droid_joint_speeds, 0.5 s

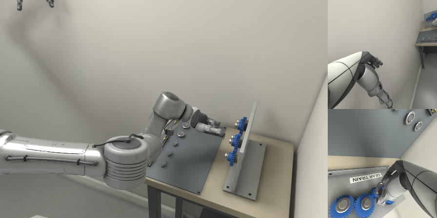R joints 73 49 -86 87 23 -72 -22, 830 -326 116, 54 -83 -12, 55 46 -70, 11, tips 17 32 122, 18 69 124, 7 49 68, -11 47 61. L joints 35 99 28 127 110 -105 51, 396 405 451, 0 0 -100, -100 0 0, 104, tips 9 10 133, 25 -112 135, 6 -113 135, -11 -113 131. Torso joints 678. Base. Camera 280 -862 758, 40 71 -58, 87 -49 0

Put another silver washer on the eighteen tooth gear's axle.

[0.00, 0.00, -0.02, -0.03, -0.06, 0.01, -0.01, 1.00, -0.002, -0.013, 0.005, -0.003, 0.008, 0.003, 0.000, 0.000, 0.000, -0.001, 0.000, 0.000, 0.00, 0.00, 0.00, 0.00, 0.00, 0.00, 0.00, 0.00, 0.000, 0.000, 0.000, 0.000, 0.000, 0.000, 0.000, 0.000, 0.000, 0.000, 0.000, 0.000, 0.000, 0.000, 0.000, 0.000]
